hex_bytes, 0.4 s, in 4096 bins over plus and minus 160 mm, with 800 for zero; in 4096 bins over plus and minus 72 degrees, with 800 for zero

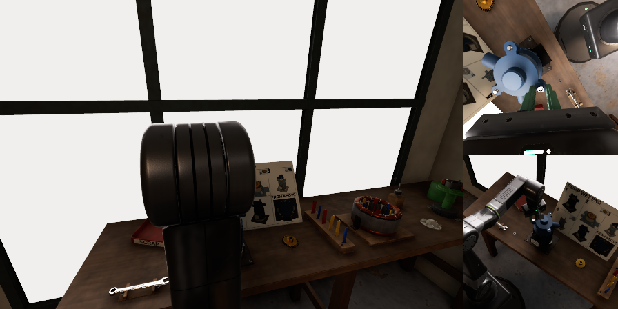R -57 366 548, 0 100 0, -28 0 -96, 21. Base. Camera 1350, 0 30 95, 100 0 0

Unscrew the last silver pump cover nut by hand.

7FD7F97FB7F9804AD5FFF800800800
